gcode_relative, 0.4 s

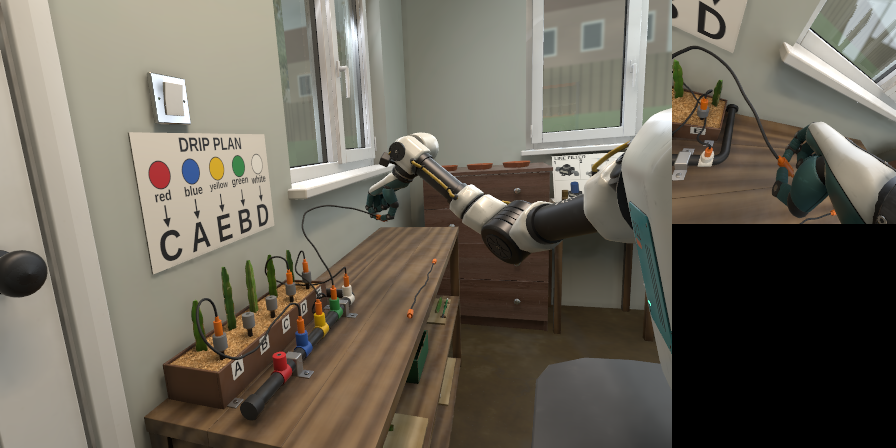R 592 -597 212, 10 4 -99, 93 -37 8, 2, tips 18 34 106, 18 57 108, 6 46 62, -10 43 55, -22 42 50. Base. Camera 184 384 409, 48 -86 -18, -88 -47 -8

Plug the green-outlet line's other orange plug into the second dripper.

G91 G1 X-0.3 Y1.1 Z0.4 A0.0 B0.0 C0.0 S0.0
M100 (base) -6.8 58.5 0.0
